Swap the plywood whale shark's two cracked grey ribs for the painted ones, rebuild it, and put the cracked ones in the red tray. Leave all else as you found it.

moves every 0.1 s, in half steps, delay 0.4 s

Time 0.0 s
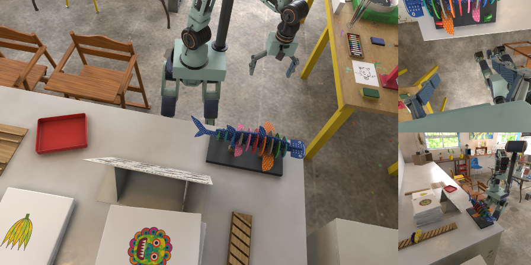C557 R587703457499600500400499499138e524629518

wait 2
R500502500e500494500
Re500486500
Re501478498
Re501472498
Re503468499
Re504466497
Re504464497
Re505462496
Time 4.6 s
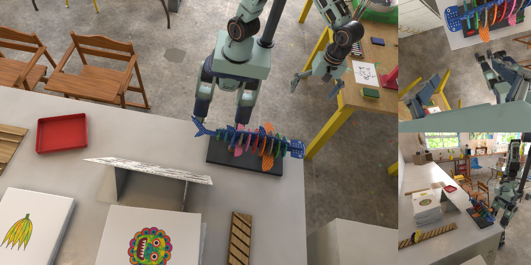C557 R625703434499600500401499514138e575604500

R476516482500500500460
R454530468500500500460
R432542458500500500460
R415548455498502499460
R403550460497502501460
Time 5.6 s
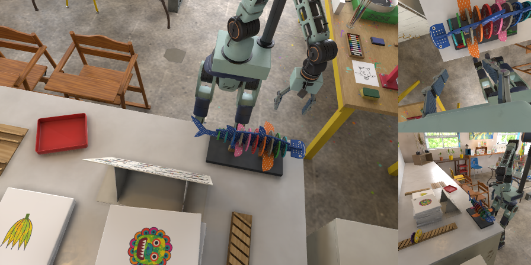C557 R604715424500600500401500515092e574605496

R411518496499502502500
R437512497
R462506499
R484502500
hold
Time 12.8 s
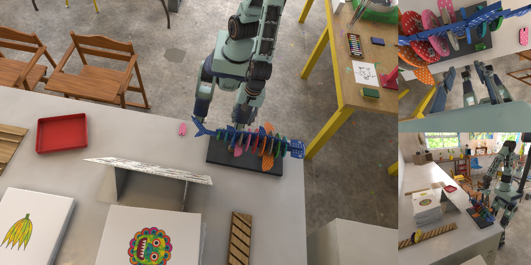C557 R569741428498600497401499516056e570606488

R552468485
R530482491
R513492493
hold
hold
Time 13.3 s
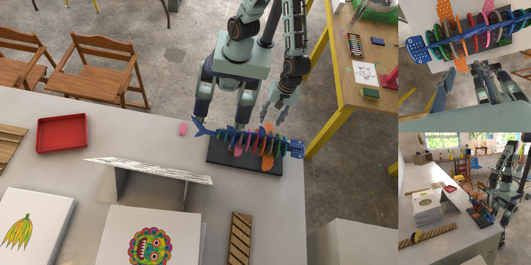C557 R593728421498600496401499516056e575606492

hold
R497514501
R497532501
R497552501501500498500
R497562501499500497500e524514470
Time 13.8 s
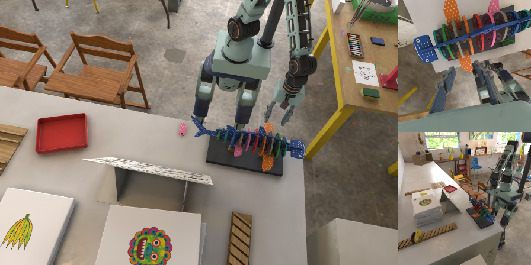C557 R596727420499600496401499516056e576606491

R497552501
R500534500
R500518500
R500508500
hold
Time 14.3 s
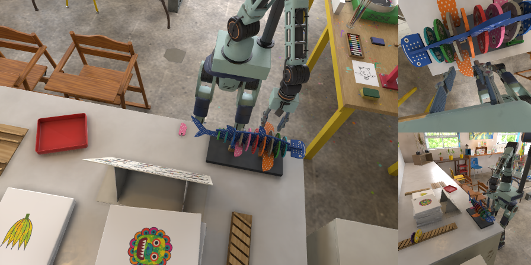C557 R595739420500600496401500516056e579608486

hold
R500500500500500500474
hold
hold
hold
hold
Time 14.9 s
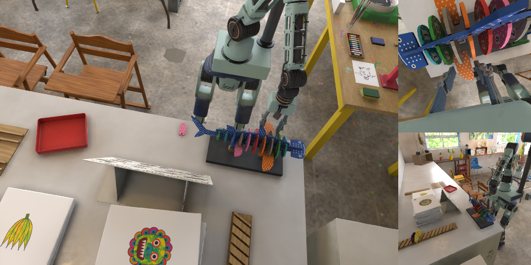C557 R595742420500600495401501516056e581610483

hold
R502500513
R504500525
R505500532
R503500536
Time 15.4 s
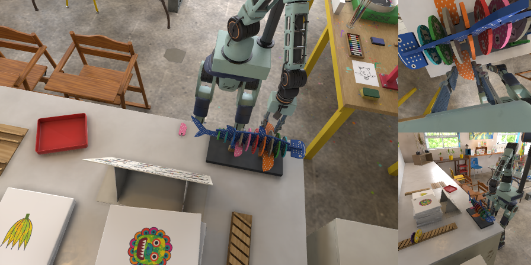C557 R595742420500600495401501516041e581610483

R501498544
R492494548
R466490541
R439488523
R411490499
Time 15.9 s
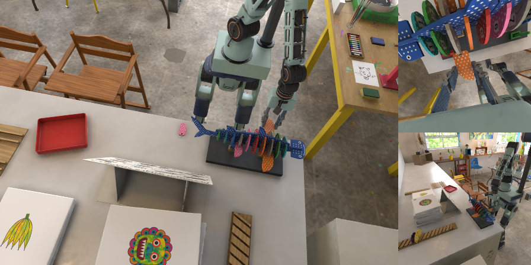C557 R596742426500600495401501516041e580608487

R392492484502500501500
R380496482504500502500
R377502487
R378510490501500503500
R379512492
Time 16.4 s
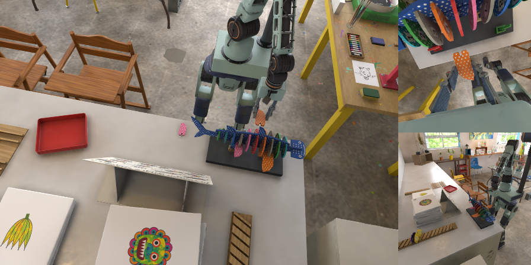C557 R584740435501600495401501516041e572605495

R379516495501500503500
R380518498
R382522499503500504500
R383528502
R383532502
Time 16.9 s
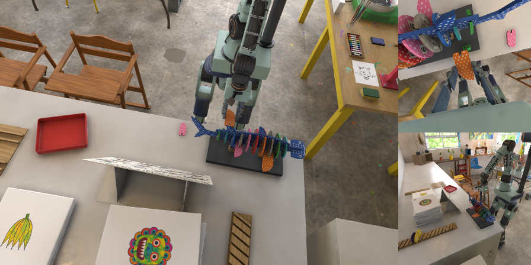C557 R551741432501600497401501515041e565605491

R385536501501500503500e451532443
R388540500e447538443
R388546500e436544446
R393548500
R401550502501500503500
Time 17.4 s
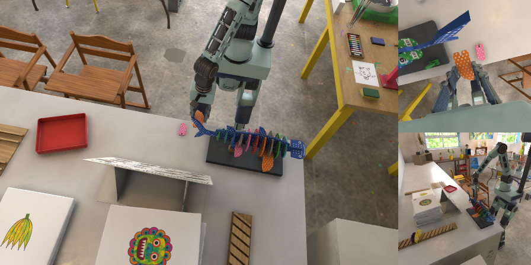C557 R518748432500600499401501515041e554611477

R419550501
R446544498
R473536499
R494524499
R502512501
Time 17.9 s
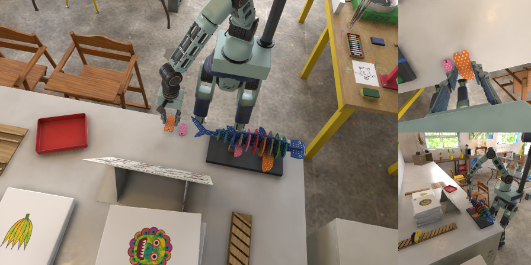C557 R488760433500600500401500515041e536624463

hold
R500500500
hold
R501500498501500498513
hold
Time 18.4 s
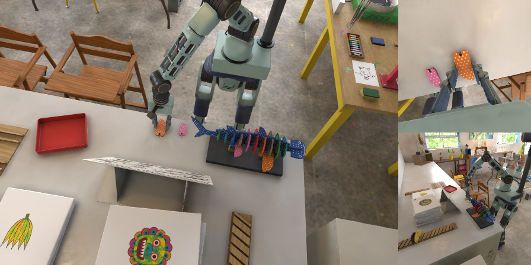C557 R480769433499600500401499515041e528630460

hold
hold
R500498500
R500486500
R504472500
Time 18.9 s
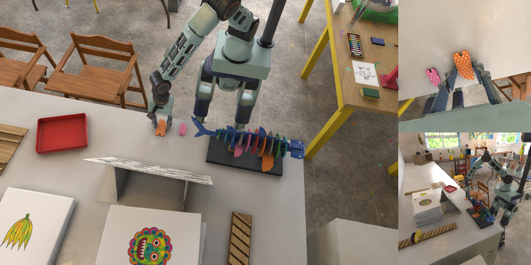C557 R481769433500600500401500515054e528630460

R528454499
R554440498500500500490
R572430494
R582428493
R585428487
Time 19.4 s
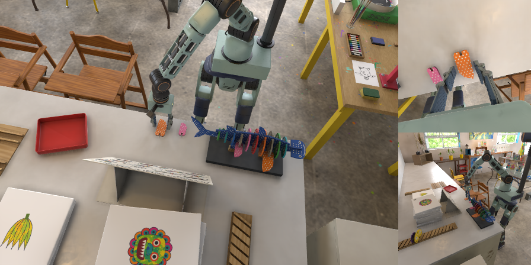C557 R481766433500600500401500515054e530628461

R586426481503500499500
R586426477
R585426474
R583428470504500497500
R581428465
